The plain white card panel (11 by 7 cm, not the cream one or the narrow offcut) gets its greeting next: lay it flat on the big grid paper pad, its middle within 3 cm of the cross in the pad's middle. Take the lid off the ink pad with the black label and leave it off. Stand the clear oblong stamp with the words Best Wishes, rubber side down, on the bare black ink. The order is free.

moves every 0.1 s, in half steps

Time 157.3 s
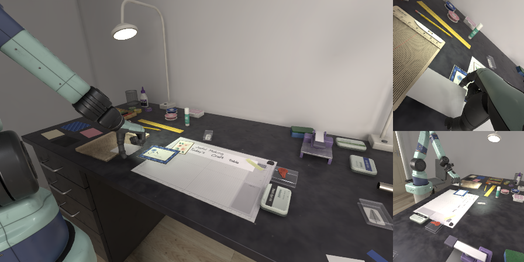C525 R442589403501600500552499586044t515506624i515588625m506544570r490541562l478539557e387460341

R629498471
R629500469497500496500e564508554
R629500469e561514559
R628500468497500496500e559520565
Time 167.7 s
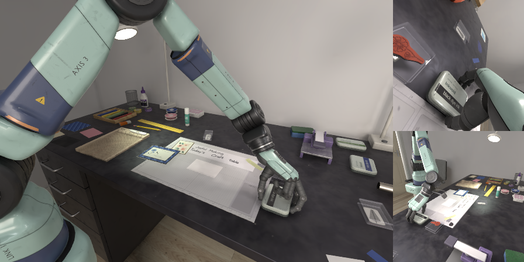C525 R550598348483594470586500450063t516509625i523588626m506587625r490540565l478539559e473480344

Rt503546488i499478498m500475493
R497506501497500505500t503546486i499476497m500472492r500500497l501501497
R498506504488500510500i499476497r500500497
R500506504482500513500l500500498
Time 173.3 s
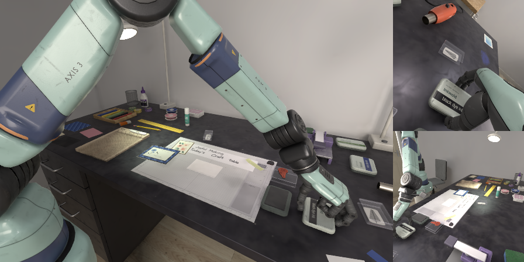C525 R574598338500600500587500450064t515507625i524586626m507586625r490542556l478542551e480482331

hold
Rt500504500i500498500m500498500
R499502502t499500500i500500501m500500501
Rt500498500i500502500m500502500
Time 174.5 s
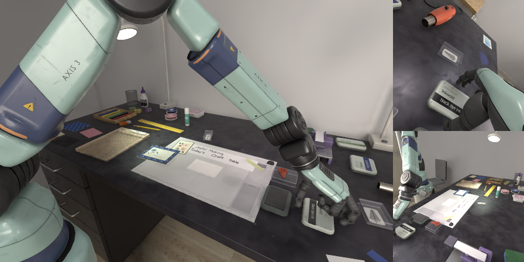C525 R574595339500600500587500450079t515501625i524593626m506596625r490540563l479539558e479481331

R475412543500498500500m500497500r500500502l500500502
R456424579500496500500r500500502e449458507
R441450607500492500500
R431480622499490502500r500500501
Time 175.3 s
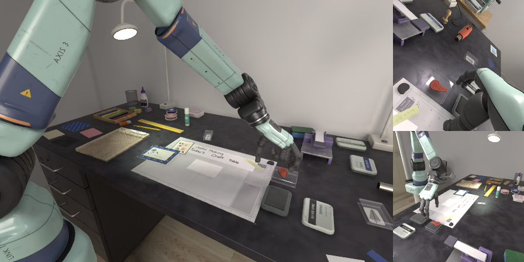C525 R554583374500600500591500458077t515501625i524592625m506593625r490540566l479539559e465472340

R426500633500486500500
R425500634500486500500
R426502635500484500500
R425502634500484500500e484512548
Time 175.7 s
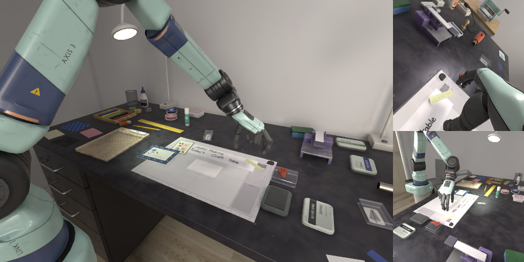C525 R541583397500600500594500467077t515501625i524592625m506593625r490540566l479539559e461473348

R426500633502484501500
R426500633502486501500
R426500633500486500500
R426502633500486500500
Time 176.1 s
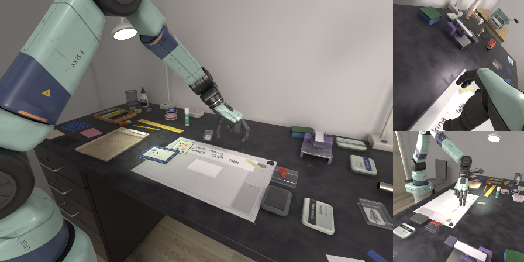C525 R529583419500600500597500475077t515501625i524592625m506593625r490540566l479539559e458476356

R427500631500488500500
R430500624500490500500e489534555
R435500615500490500500
R445506600500492500500
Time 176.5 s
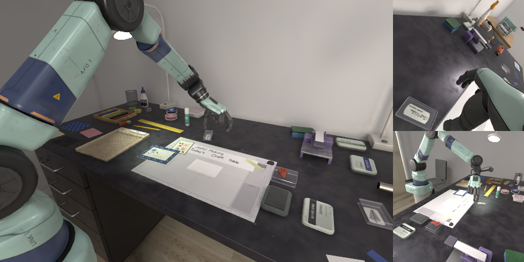C525 R517583439500600500598500481077t515501625i524592625m506593625r490540566l479539559e456481366

R453516586
R464528565
R476536542502498501500
R489534521
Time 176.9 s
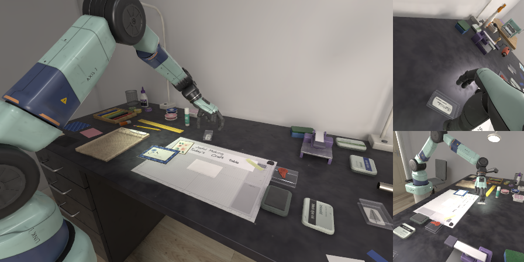C525 R511587450500600500598500483077t515501625i524592625m506593625r490540566l479539559e454488374

R496522507
hold
hold
R500502500
hold
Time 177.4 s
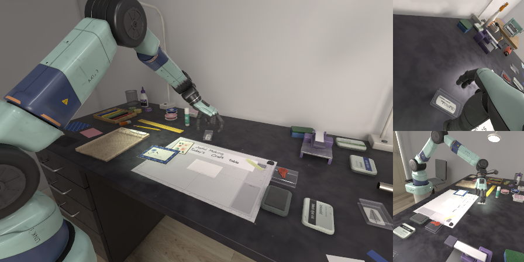C525 R511589450500600500599500483077t515501625i524592625m506593625r490540566l479539559e454489375

R500504500t500505500i500494500m500494500
R500518500t500511500i500488500m500488500
R499534502t500511500i500488500m500488500
R497540501t500510500i500488500m500488500
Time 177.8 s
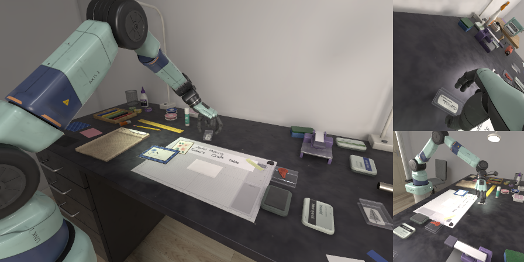C525 R511592451500600500599500483058t515510625i524582625m506583625r490540566l479539559e454490376

R497536501t500510500i500488500m500488500
R500522500t500510500i500488500m500488500
Rt500510500i500494500m500495500
Rt500509500i500499500m500495500
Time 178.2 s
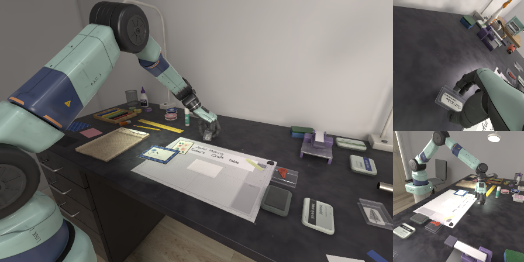C525 R511596451500600500599500483035t515520625i524570626m506570625r490540566l479539559e455492377

Rt500503499i500497499m500498499
Rt501507498i499494498m500496498r500501498l501501498
Rt501512497i499492498m500494498r500500497
Rt501513497r500500497l501501497
Rt501515497i499492498m499493498r500500497
Rt501514497r500500497l500500498
Rr500500497l500500498
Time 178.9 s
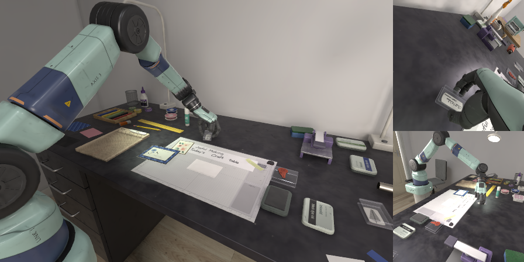C525 R511597451500600500599500483033t515520624i523569625m506569625r490540560l479540555e455492378

hold
Rr500501497l500501498
hold
Rl500501498
Rr499501498l500501498
hold
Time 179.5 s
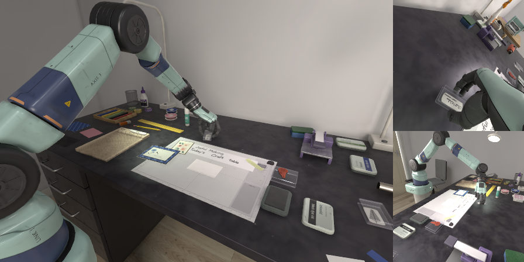C525 R511597451500600500599500483033t515520624i523569625m506569625r490541557l478541552e455492378

R500490500
R500468500r500502499
R505442487500502500500
R513422466500504500500e500452457
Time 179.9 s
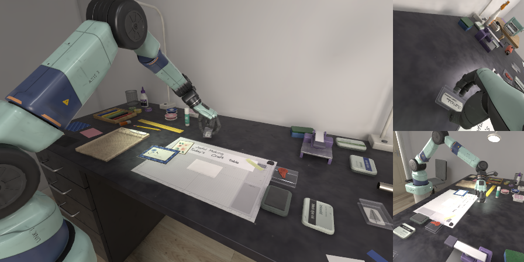C525 R511591450500600500598500482033t515520624i523569625m506569625r490543556l478542551e454490376

R527428435500506500500
R539452405500508500500
R547476385500512500500
R551492373500514500500
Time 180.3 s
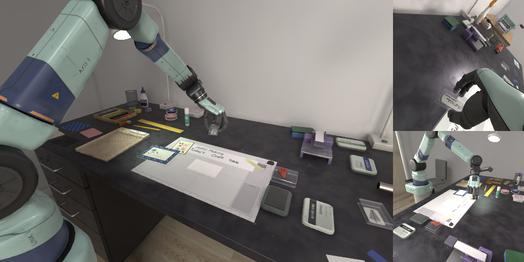C525 R518583434500600501597500477033t515520624i523569625m506569625r490543556l478542551e455481366

R555498371500516500500
R555500371499516502500e511466440
R553498370497516501500e512470443
R553498370498518499500
